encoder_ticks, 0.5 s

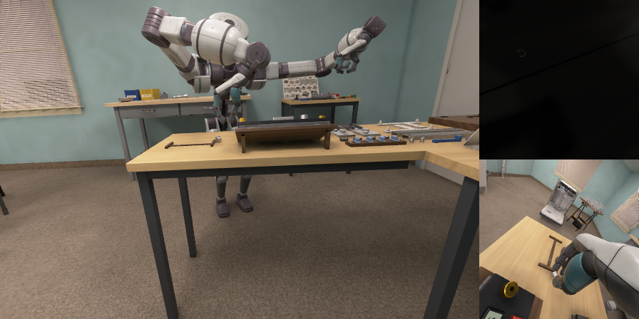R joints 149 26 -122 91 -75 109 -8, 749 -192 863, -2 -5 -100, -45 -89 5, 10, tips 22 43 153, 34 75 155, 9 73 154. L joints 128 86 -71 93 131 -114 -86, 521 570 1018, -1 0 -100, 33 94 0, 4, tips 25 -41 134, 26 -75 135, 9 -54 93. Torso joints 265. Base. Camera 1579 -406 969, -91 28 -31, 31 95 -5
3742,2342,663,3078,1197,3288,1959,10,22,43,153,34,75,155,9,73,154,3510,3031,1238,3108,3540,755,1065,4,25,-41,134,26,-75,135,9,-54,93,265,0,0,2048

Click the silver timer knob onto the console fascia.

3742,2393,648,3171,1187,3256,2006,36,22,30,154,33,86,155,9,87,154,3511,3030,1238,3107,3540,753,1065,4,25,-40,134,26,-75,135,9,-55,92,264,0,0,2048
